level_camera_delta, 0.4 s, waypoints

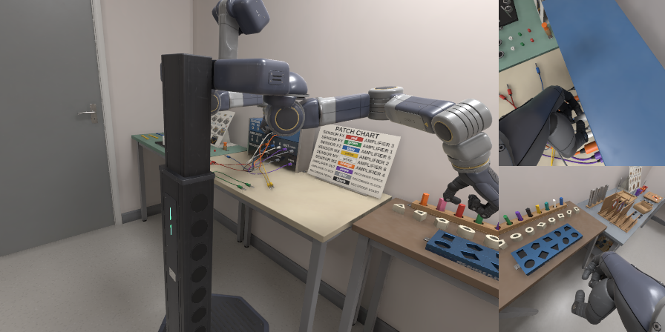R 509 248 551, 2 90 44, 90 18 -40, 10, tips 17 29 106, 18 65 108, 6 43 74, -10 40 66, -21 39 59. L 168 302 1599, 56 82 -12, 59 -50 -63, 0, tips 14 -37 105, 18 -58 107, 7 -45 63, -10 -44 55, -22 -42 51. Base. Camera 496, 2 30 95, 100 -6 0

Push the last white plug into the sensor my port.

R501500501500500500501t500500500i500500500m500500500r500500499l499500500 L497487495500501499505t500504501i500496500m500500499r500500500l501501500 B500500500
